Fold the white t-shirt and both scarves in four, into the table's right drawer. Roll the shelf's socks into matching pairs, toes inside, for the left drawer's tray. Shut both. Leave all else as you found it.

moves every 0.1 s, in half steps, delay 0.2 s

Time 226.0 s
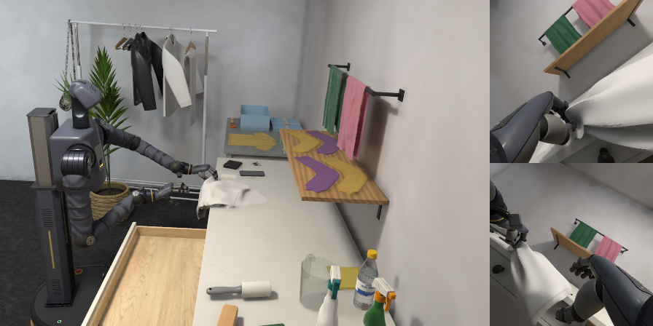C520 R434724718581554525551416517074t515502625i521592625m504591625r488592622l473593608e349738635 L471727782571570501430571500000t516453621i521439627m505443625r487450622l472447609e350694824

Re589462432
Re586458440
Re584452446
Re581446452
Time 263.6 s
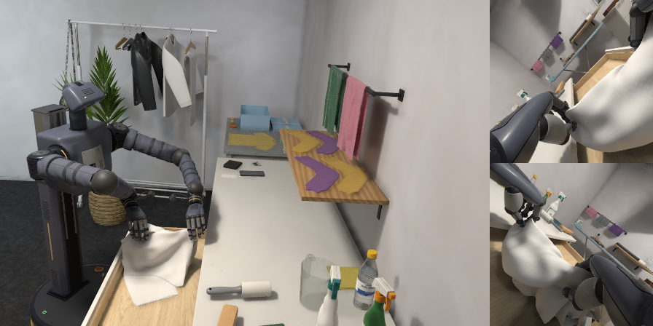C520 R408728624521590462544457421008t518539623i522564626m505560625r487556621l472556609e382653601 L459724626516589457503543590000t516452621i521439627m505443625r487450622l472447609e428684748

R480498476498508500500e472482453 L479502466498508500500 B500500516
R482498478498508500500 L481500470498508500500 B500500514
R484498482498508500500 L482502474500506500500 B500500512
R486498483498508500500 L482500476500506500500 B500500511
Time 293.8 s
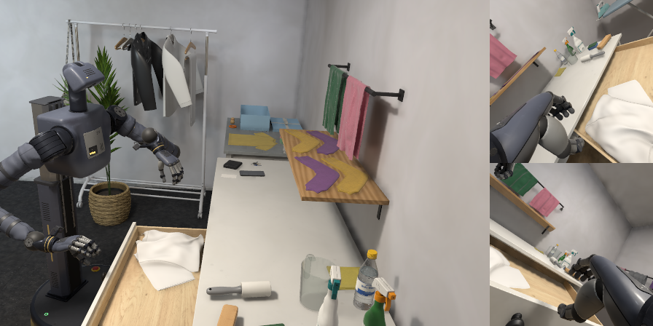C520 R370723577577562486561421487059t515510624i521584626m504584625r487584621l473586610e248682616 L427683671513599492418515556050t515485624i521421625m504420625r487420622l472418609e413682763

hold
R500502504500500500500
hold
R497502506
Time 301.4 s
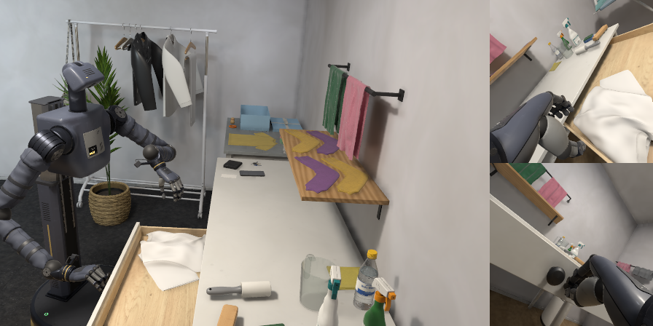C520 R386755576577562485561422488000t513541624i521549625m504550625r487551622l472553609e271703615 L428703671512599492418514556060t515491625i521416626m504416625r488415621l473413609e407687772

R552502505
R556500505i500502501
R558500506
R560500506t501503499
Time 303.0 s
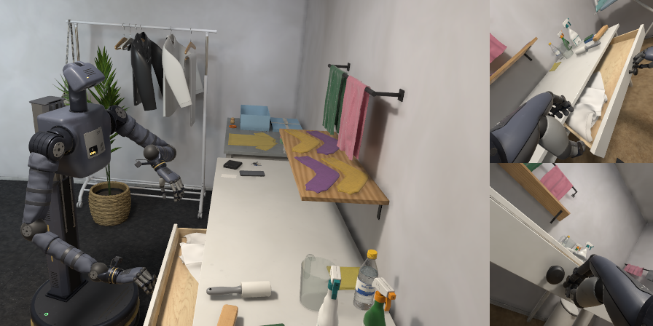C520 R428755577577562485561422488000t513542623i523551626m504550625r487551622l472553609e304714611 L428703671512599492418515556060t515491625i521416626m504416625r488415621l473413609e406687772

R500502504
R500500504
Ri499499499
hold
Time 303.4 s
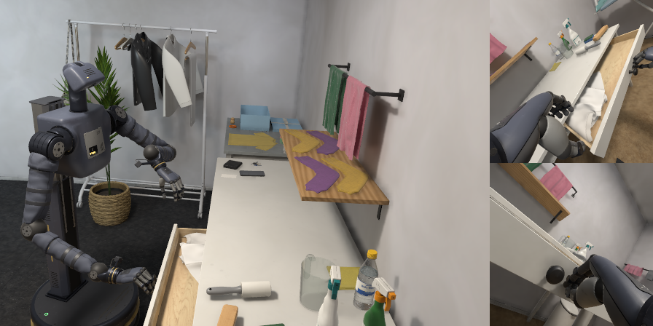C520 R428755577577562485561422488000t514542623i523551626m504550625r487551622l472553609e304714611 L428703671512599492418515556060t515491625i521416626m504416625r488415621l473413609e406687772

Rt500503499
Ri500499500
R514500505i500498500
R542500506
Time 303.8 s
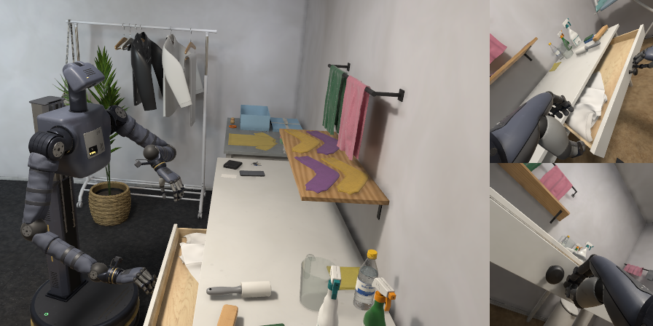C520 R428755577577562485561422488000t514542623i522551625m504550625r487551622l472553609e304714611 L428703671512599492418515556060t515491625i521416626m504416625r488415621l473413609e406687772

R564500508t500503499
R573502509t500504499
R571502509 L504506504
R563500510
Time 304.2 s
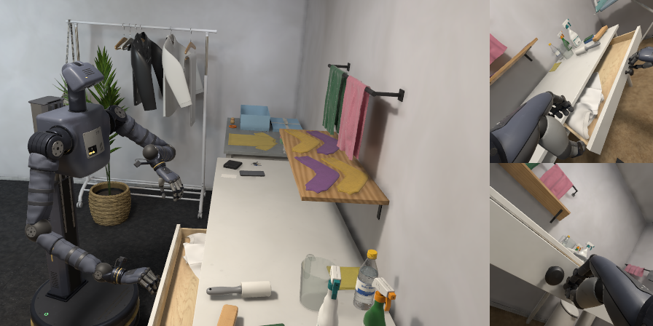C520 R436755576577562485561422488000t513540624i522547624m505549625r487551622l472553609e314714611 L428703671512599491418515556060t515491625i521416626m504416625r488415621l473413609e406687772

R557498510
R551498509
R549500511500498500500i500502501
R547500511
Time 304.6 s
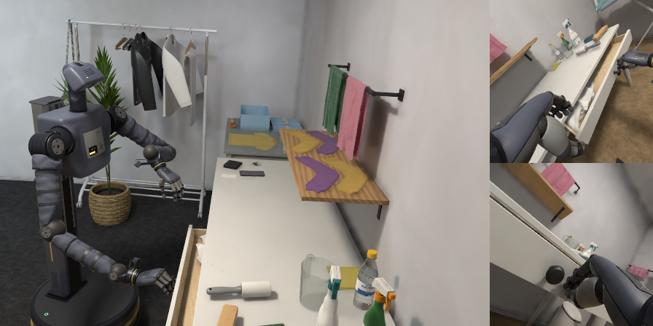C520 R449755577577562485561422488000t513540624i522548625m504550625r487551622l472553609e327713611 L428703671512599492418515556060t515491625i521416626m504416625r488415621l473413609e406687772

R543498510
R539498510t500503499
R535498509
R531498511
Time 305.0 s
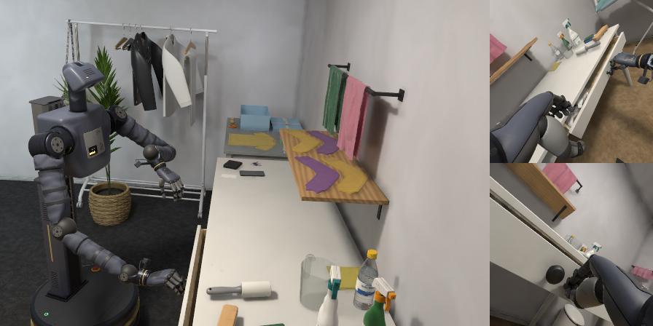C520 R458755577577562485561422488000t513540624i521548625m504550625r487551622l472553609e337710611 L428703671512599492418515556060t515491625i521416626m504416625r488415621l473413609e406687772

R527498511
R525498510
R521496510i501503501
R517496510
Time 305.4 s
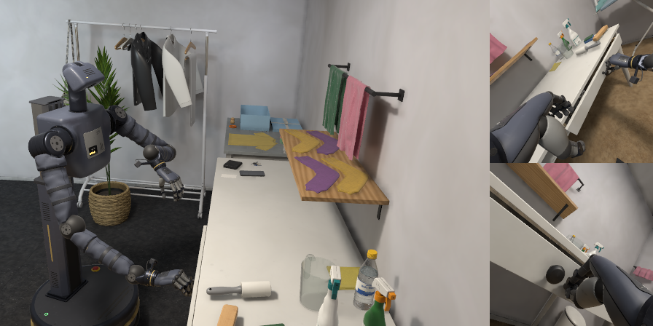C520 R465755577577562485561422488000t513540624i521548625m504550625r487551622l472553609e345708611 L428703671512599492418515556060t515491625i521416626m504416625r488415621l473413609e406687772

R509496511
R503496510
Ri500502500
hold
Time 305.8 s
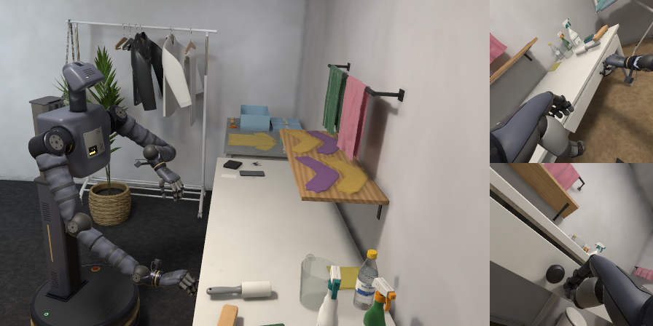C520 R468755577577562485561422488000t513540624i522548625m504550625r487551622l472553609e349706611 L428703671512599492418515556060t515491625i521416626m504416625r488415621l473413609e406687772

hold
R475494510t500502499i501504501m500501500r500501500 L503502512497496494500m500499500l500499500
R451494509t500499499i502510503m500503500r500503500l500502500 L504500518493494487500t500501500i500499500m500498500r500499500
R441494508t499493500i501512502m500507500r500507500l500506500 L504498524491494487500
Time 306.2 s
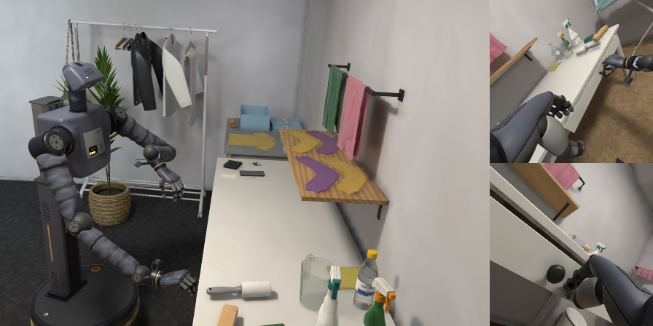C520 R468755577577562485561422488000t512540624i522547625m504550625r487551622l472553609e347707611 L428703672512599491418515555060t515491625i521416626m504416625r488415621l473413609e406687773

R445490509t499494500i502510501m500506500r500505500 L505498527489494487500i500499500l500499500
R449488509500502500500t500490501i500513501m500509501r500509500l500506500 L513500529489494485500
R451484511502502502500t501496501i499505499m500504501r500504500l500505500 L519502532491492485500t500501500i500499500m500499500r500499500
R452468515502502502500t502492501i499509499m500509500r500509500l500508500 L527500537492492483500
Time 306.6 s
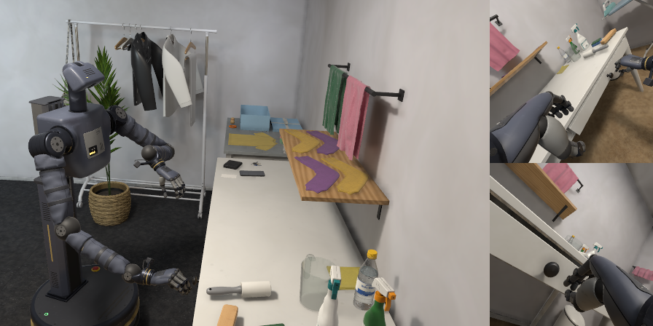C520 R457754577577562485561422488007t512535623i523557627m504556625r487557622l473558609e332712611 L430702676523596486418527550062t515492625i521415626m504415625r488414621l472412609e402688780

R452452519500504502500t502498501i499502499m500504500r500504500l500506500 L536498542490490483500t500502500i500499500r500499500l500499500
R453438526500504504500t501492500i500509499m500510500r500509500l500509500 L546498545490490483500t500501500i500499500r500499500e504496496
R459430530500502504500t501498500i499502500m500503500r500503500l500504500 L552498545492490483500t500501500i500498500m500499500r500499500e509496493
R467428529500502502500t501491500i499509500m500509500r500509500l500510500 L550500541492490483500t500501500i500499500r500499500e508504485
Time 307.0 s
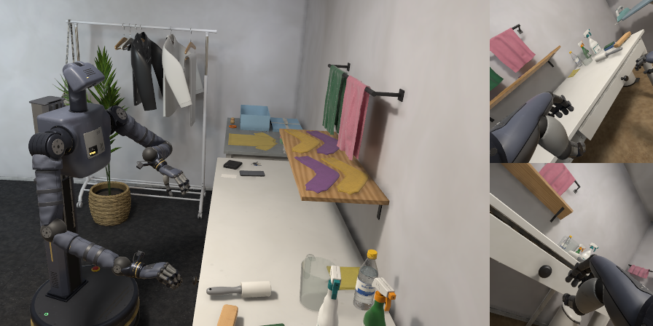C520 R447746579575564483562423486022t514528625i522565626m504564625r487565622l473566609e317715614 L437701682535592481419540543064t515493625i521414626m504414625r488413621l472411609e398685789

R475430528502504502500t501498500i500502500m500502500r500502500l500503500 L547500535492490483500i500499500m500498500r500499500l500499500e508512477
R483428527502504504500t501491500i500509500m500510500r500510500l500510500 L543498528492490483500t500501500r500499500e513516469
R489428529t501499500i500501500m500502500r500502500l500502500 L542498524494490483500t500501500i500499500r500499500
R491426527500502502500t500491500i500509500m500510500r500510500l500509500 L540498522494490483500r500499500
